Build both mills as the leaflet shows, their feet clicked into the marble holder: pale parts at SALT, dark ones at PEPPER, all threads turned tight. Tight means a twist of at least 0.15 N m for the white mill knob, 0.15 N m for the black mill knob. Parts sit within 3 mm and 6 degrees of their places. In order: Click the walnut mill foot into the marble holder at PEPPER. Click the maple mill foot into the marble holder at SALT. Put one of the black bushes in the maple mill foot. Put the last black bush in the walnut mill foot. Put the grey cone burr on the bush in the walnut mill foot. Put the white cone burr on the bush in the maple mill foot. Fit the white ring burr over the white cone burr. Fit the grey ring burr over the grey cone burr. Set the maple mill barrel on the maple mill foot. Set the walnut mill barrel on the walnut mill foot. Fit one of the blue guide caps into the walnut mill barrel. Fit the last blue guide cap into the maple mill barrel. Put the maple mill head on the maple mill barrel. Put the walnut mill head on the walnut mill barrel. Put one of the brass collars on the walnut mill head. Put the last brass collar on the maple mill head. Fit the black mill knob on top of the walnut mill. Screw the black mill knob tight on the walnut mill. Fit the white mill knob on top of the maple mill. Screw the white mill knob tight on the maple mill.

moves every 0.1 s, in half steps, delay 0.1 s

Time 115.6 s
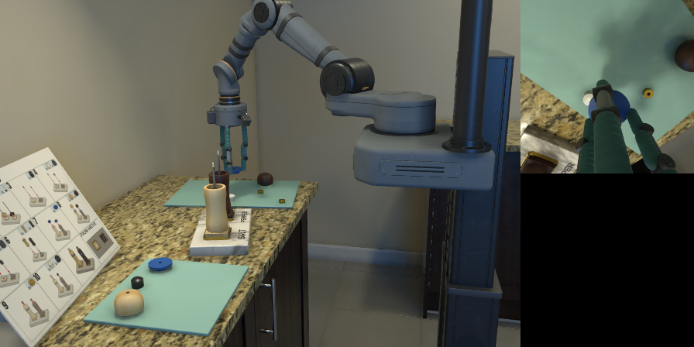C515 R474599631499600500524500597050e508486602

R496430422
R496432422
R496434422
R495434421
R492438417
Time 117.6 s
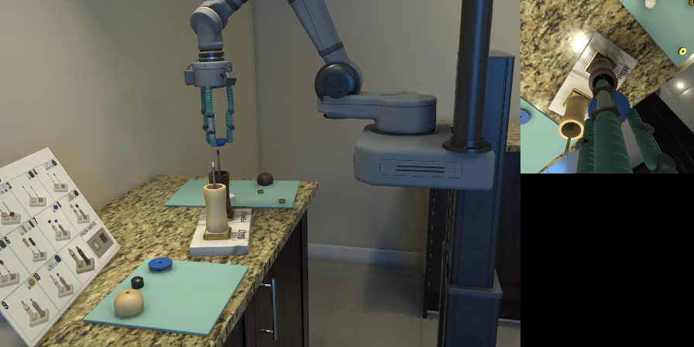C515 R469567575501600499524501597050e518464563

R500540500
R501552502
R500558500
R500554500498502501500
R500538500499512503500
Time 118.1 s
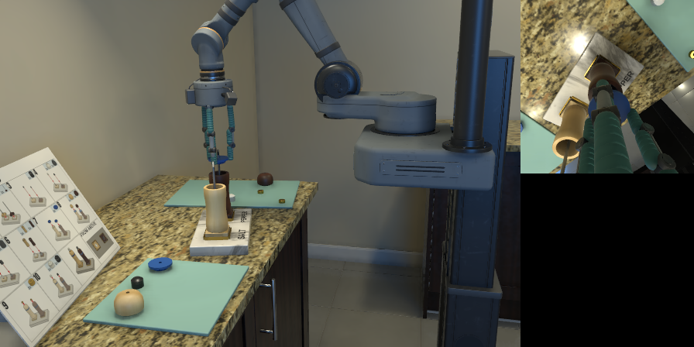C515 R469580575501600499524500597050e512467565

R500520500501522502500
R500510500500530500500
R500506500500534500500
R499508498500536500500
R499512498500534500500
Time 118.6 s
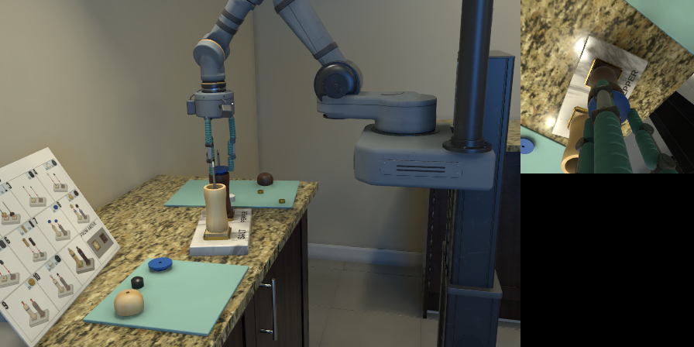C515 R469585576500600499544501590050e508469566

R499512498499522498500
hold
hold
hold
R500504500500500500512
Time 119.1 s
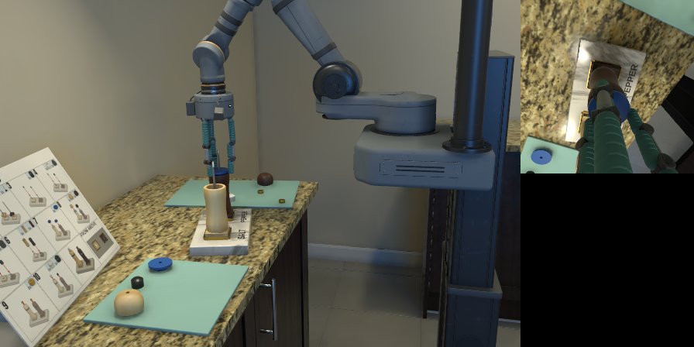C515 R468586575500600499558500582050e507470565

hold
hold
hold
R500480500500500500508
R500444500
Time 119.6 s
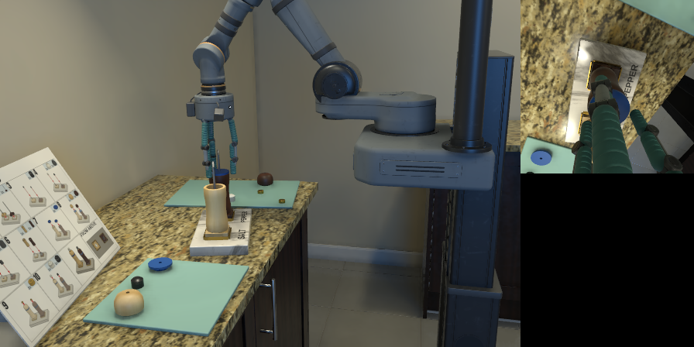C515 R468587576500600499558500581062e507470565

R500416500
R502404499
R502414499
R500440500
R498470501
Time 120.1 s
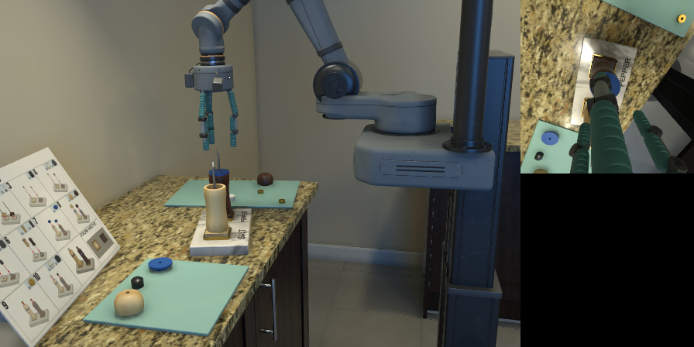C515 R469566575499600499558501581070e519464562

R498490501
R500498500
hold
hold
R481512477500500500503
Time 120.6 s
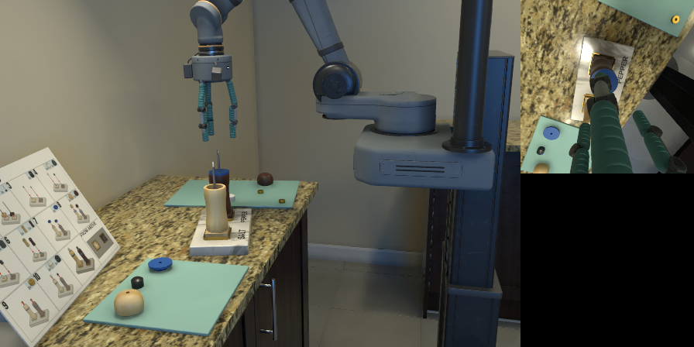C515 R468562575500600499558500581070e520463562

R459526450
R443536432
R437540424
R439542423
R443544422
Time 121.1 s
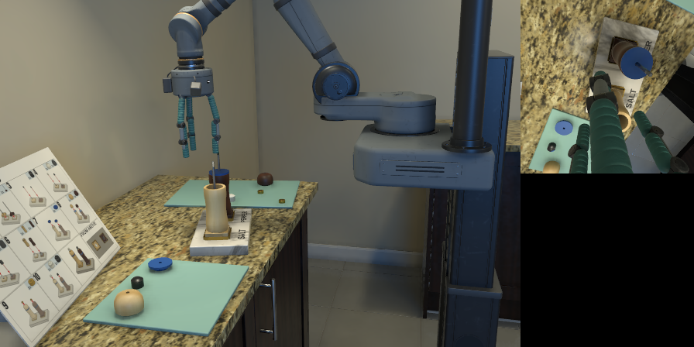C515 R456571560501600499558500581073e509467556

R450550421
R456556419
R465560418
R474564417
R482566419
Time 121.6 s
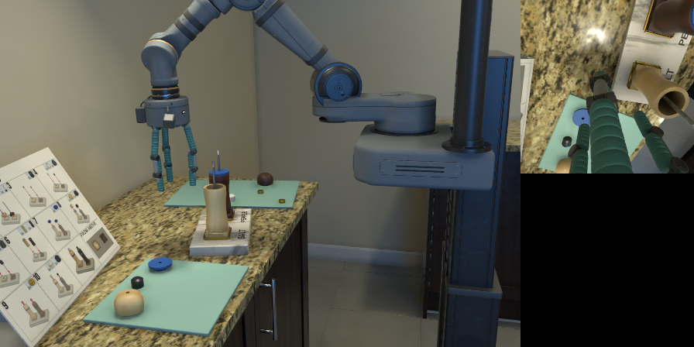C515 R445585539501600500558499581073e493477543

R485568420
R485570420
R486570421
R485566429
R487560439
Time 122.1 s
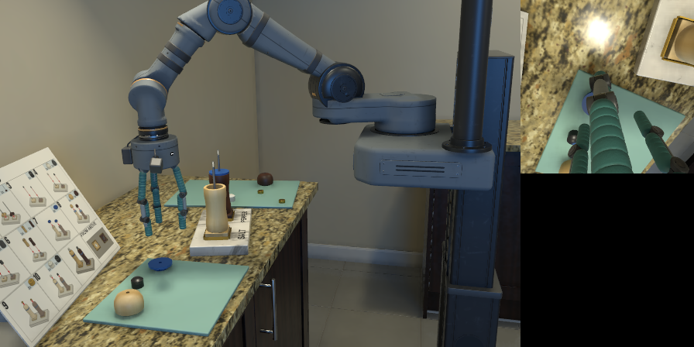C515 R441604517501600500558499581073e483489528

R493548462
R495532484
R497516499
hold
hold
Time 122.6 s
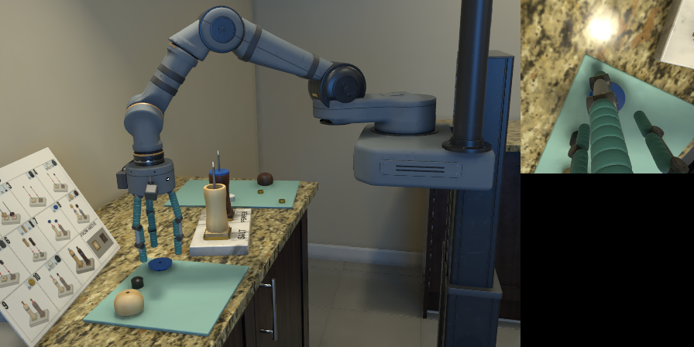C515 R439614510501600500558500581073e479498521

hold
R500520500
R500538500
R500536500
R499522498500500500468
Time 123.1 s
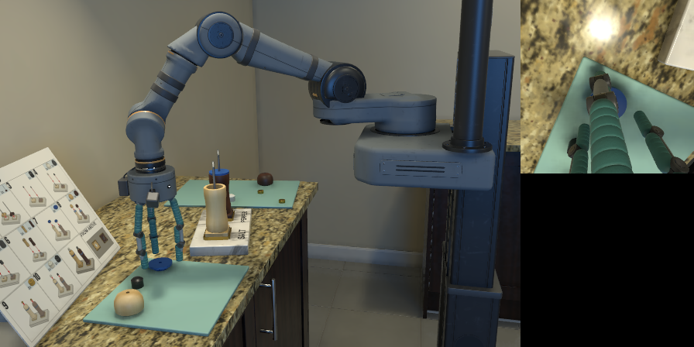C515 R439619510501600500558500581073e477501521

R500512500
hold
hold
R500500500
hold
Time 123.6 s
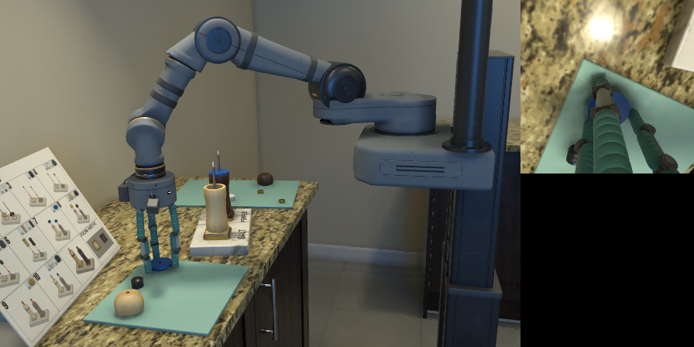C515 R439621510501600500558500581051e476503521

hold
hold
hold
R504468502
R507432507
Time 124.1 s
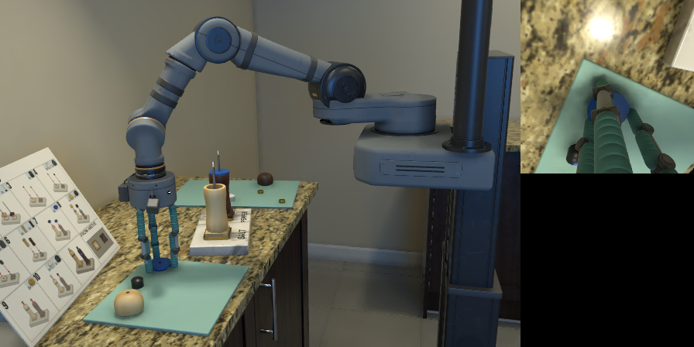C515 R439621510501600500558500581050e476503521

R522410519
R536406531
R542406537
R542406540
R544406539
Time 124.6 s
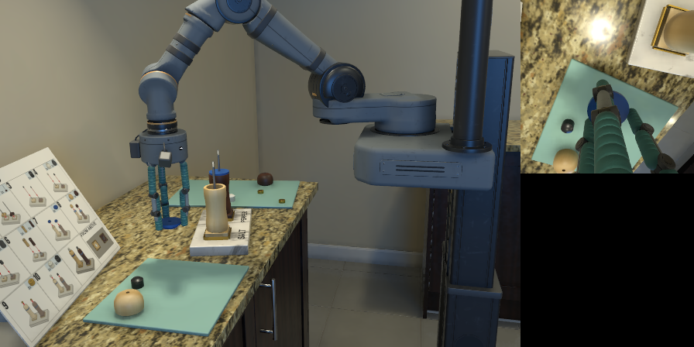C515 R447596517499600499558501581050e487484527

R544406539
R542408540
R544412543
R547422555
R549432566
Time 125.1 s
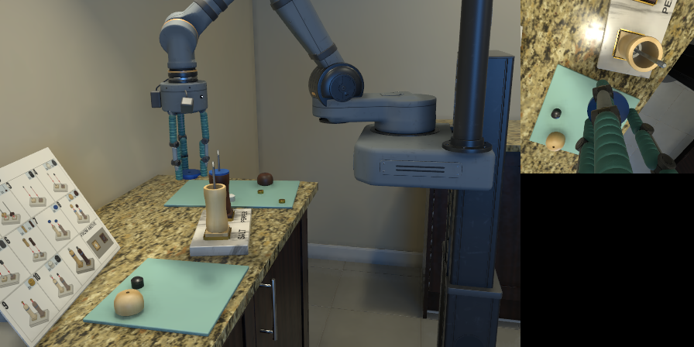C515 R458572528499600499558501581050e506468536

R547448574
R542464570
R527490547
R512512523
R503514508
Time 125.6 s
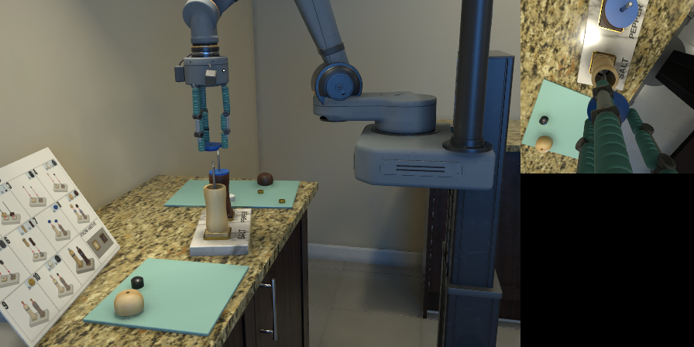C515 R468562544500600499558501581050e521462546

R500506500
hold
hold
R500516500
R498534501
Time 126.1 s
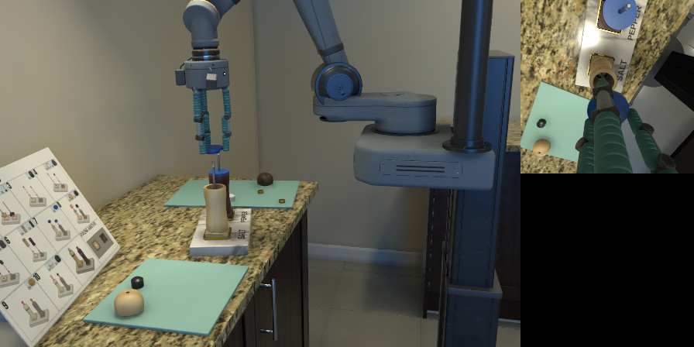C515 R469564545500600499558500581050e520462546

R498536501
R500532500
R502538499
R502554499
R500560500
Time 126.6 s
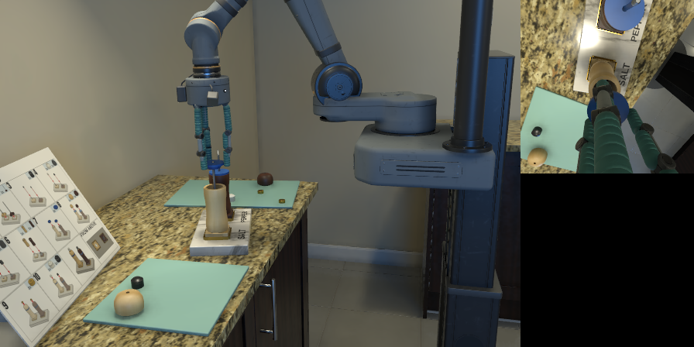C515 R469575545501600500558500581050e515464546

R499554498498498501500
R500538500498490501500
R500520500500478500500
R500508500501470502500
R500506500501464502500
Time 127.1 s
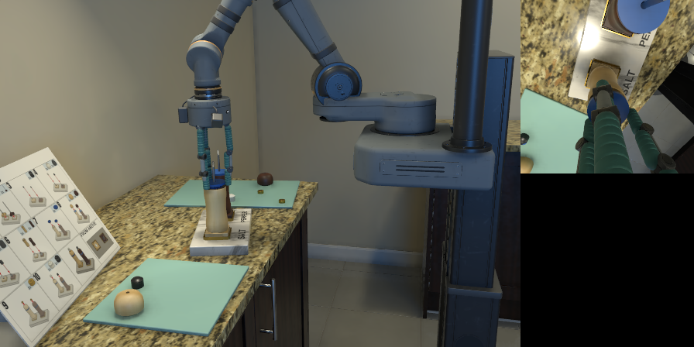C515 R469585545501600499549500587050e507467546

R500506500500464500500
R500506500499466498500
R500504500499478498500
hold
hold
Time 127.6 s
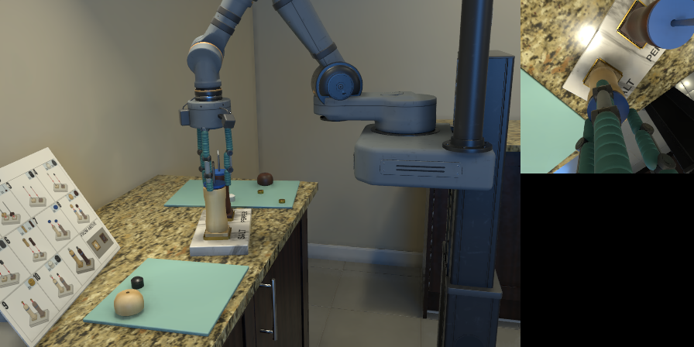C515 R469586545500600500524500597050e507468547

R499504498500500500512
hold
hold
R500504500
hold
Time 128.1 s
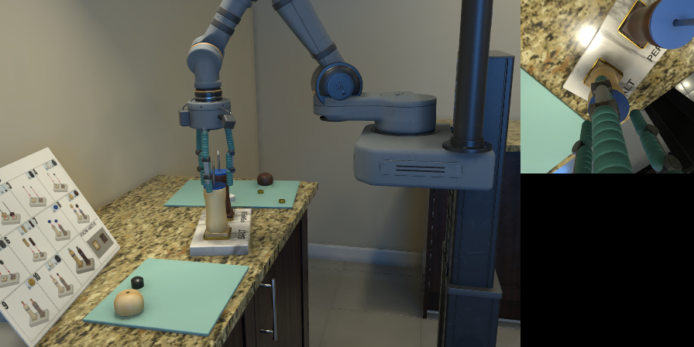C515 R469586545500600500523500597062e507468547

hold
R500494500500500500508
R500464500
R500432500
R501406497
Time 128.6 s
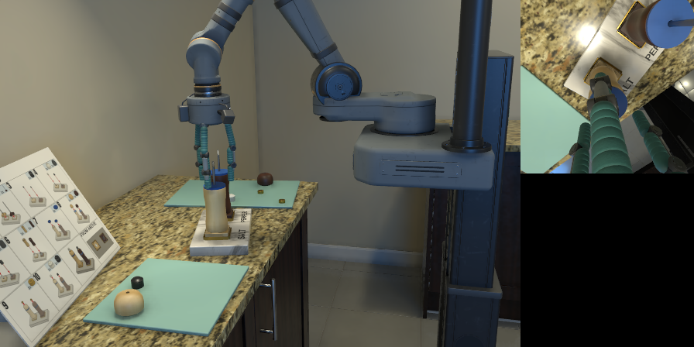C515 R468582545500600500523500597070e509467547

R496402490499500498506
R480446458
R466500424
R456536405502500499500
R455546403
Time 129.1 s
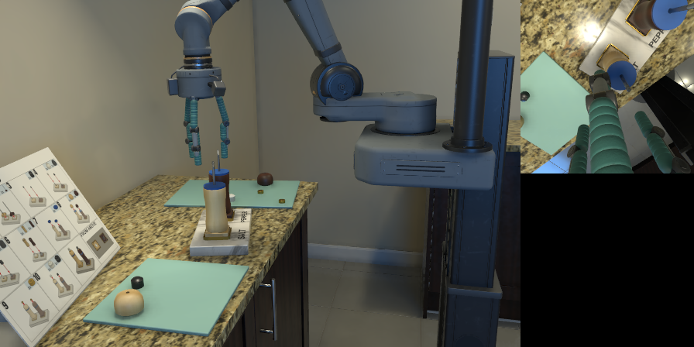C515 R464569534501600499523501597076e515464543

R460548407
R460548411
R458550408
R457550406
R457550406
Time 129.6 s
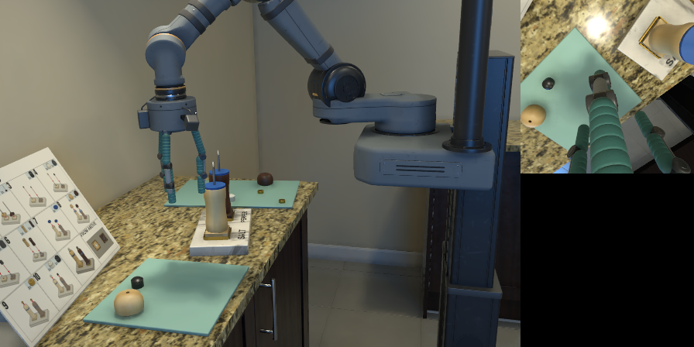C515 R453582509502600500524499597076e499474526

R458548408
R456548409
R456548409
R457550406
R457550406
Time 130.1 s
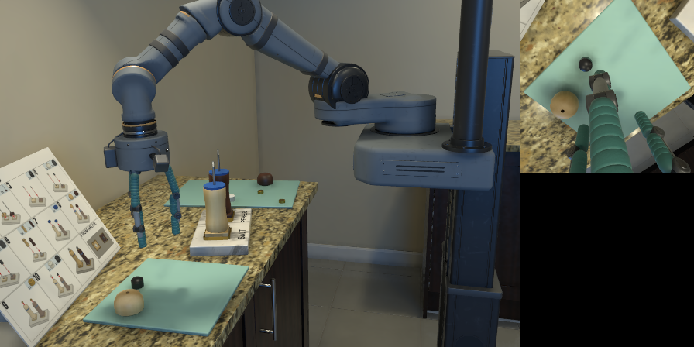C515 R442595484502600500524499597076e487490508

R459548413
R464544425
R475538454
R487532480
R492518495
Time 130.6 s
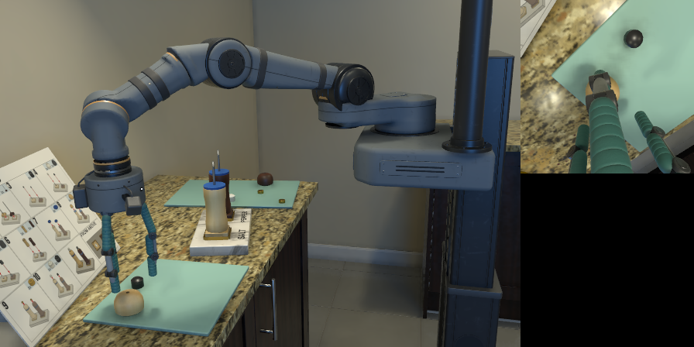C515 R434607466502600500523499597076e482513493

R496504500
hold
hold
R499530498
R500560500
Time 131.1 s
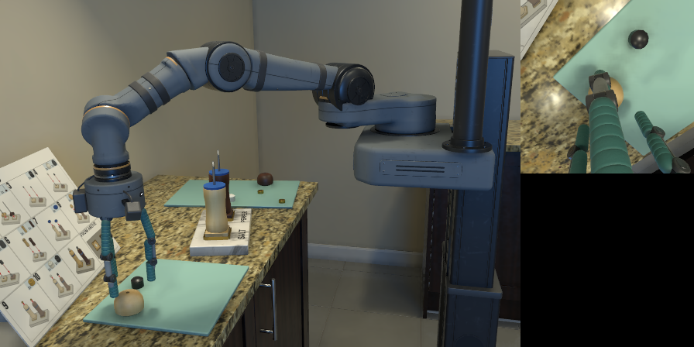C515 R433609465501600500523500597076e481515493

R500560500
R497540499498500501468
R498520501
hold
R500502500
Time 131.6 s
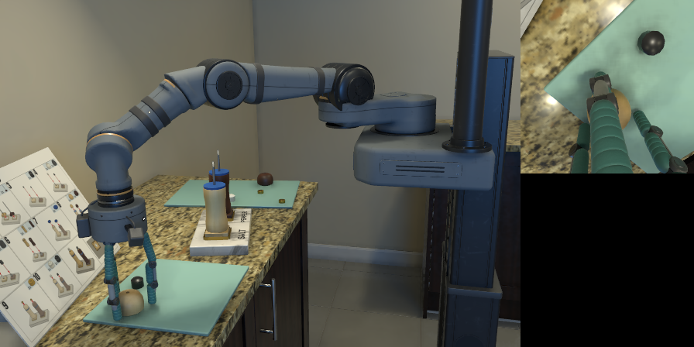C515 R433621466501600499523501597068e480522492

hold
hold
hold
hold
R503470505
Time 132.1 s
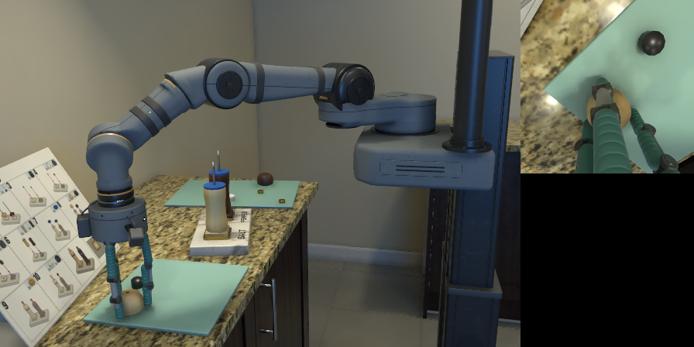C515 R433621466500600499523501597054e480522492

R508442516
R520430542
R533434567502500499500
R536438579
R537444581
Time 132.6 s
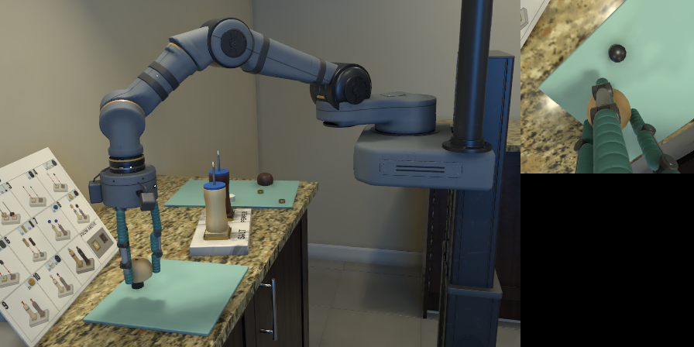C515 R438606476499600499524501597054e483504499

R537446581
R539444580
R540444581
R538444582
R537444581
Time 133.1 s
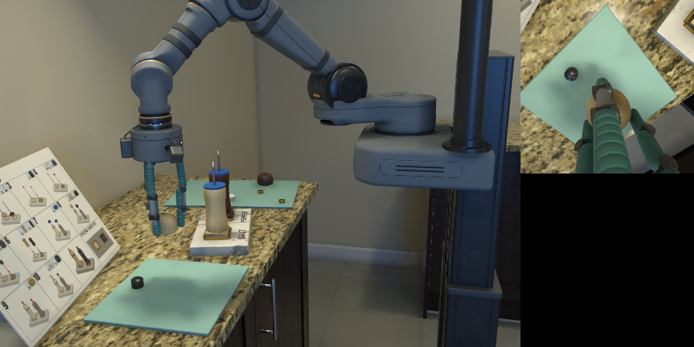C515 R448591498499600499524501597054e491483515

R537444581
R537446581
R537446581
R535444582
R535444582
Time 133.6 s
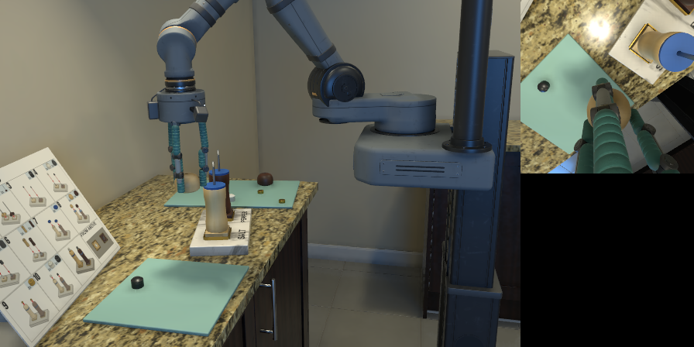C515 R458576519499600499523501597054e504470531

R537444581
R536446579
R532454577
R527466568
R516490544
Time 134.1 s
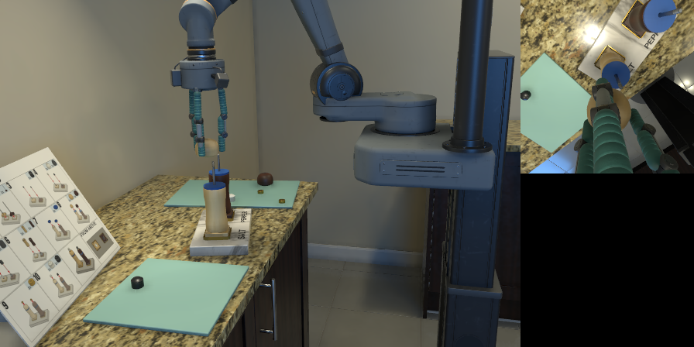C515 R467562540499600499523501597054e519462545

R507510522
R502514506
hold
hold
hold
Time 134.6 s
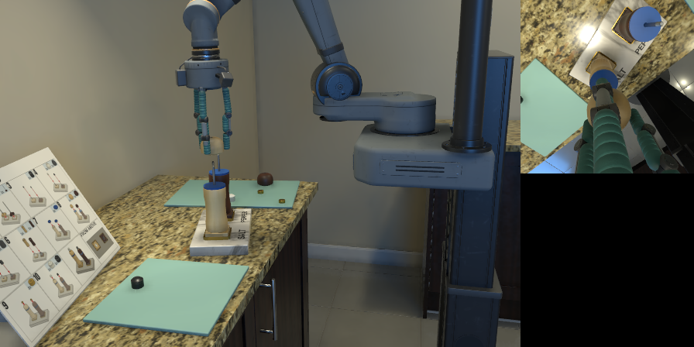C515 R469563545500600500523500597054e521462548

hold
R497518499
R497536499
R498542501
R500540500498500501500
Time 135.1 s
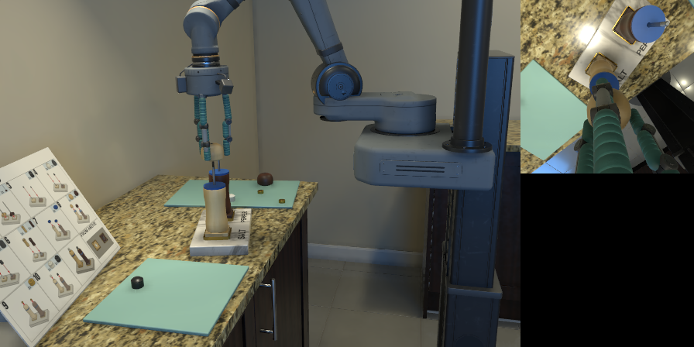C515 R468568545501600500524500597054e518463547

R502550499
R500562500
R500554500
R500536500
R500516500
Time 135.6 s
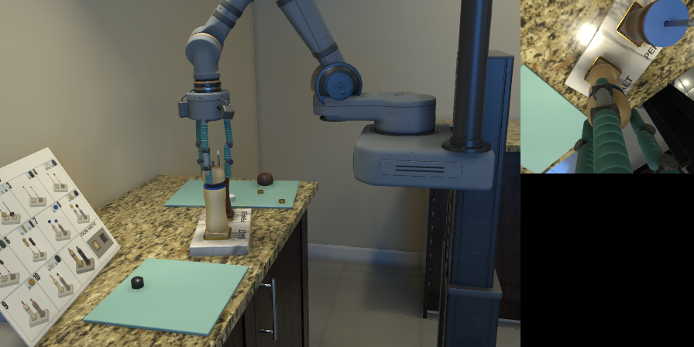C515 R468582545501600499524501597054e510466547

hold
hold
hold
R500502500500500500512
hold
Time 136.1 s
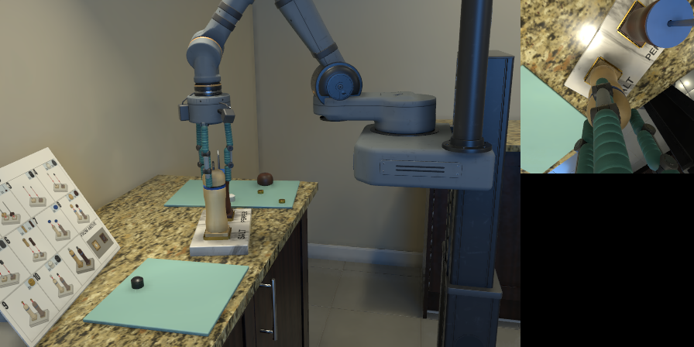C515 R468583545500600499524501597054e509467547

hold
hold
hold
hold
R500482500500500500508
R500450500
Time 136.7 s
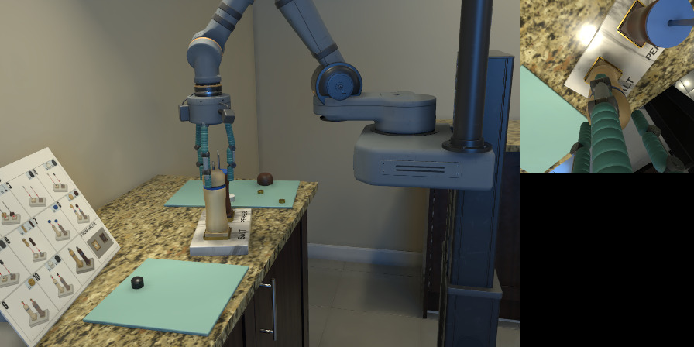C515 R469584545500600499524501597066e509467547

R500426500
R501416502
R500428500
R500450500
R499474498
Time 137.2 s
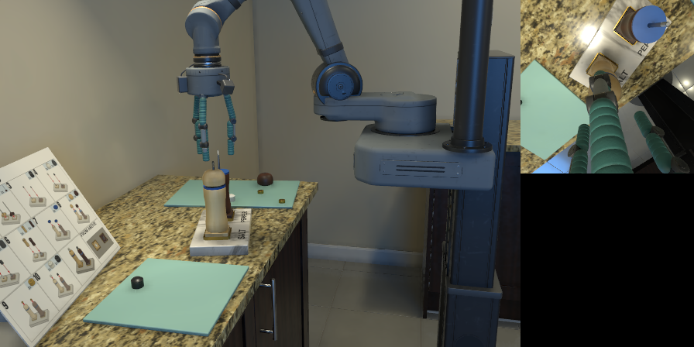C515 R469566545499600499524501597074e520462548

hold
R500498500
hold
hold
R508504531500500500503
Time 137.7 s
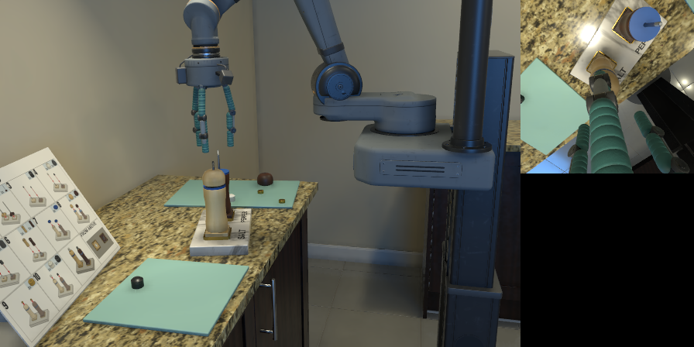C515 R469562545500600499524501597074e521462548

R515510564
R522512590
R524512601
R525512603
R527514602
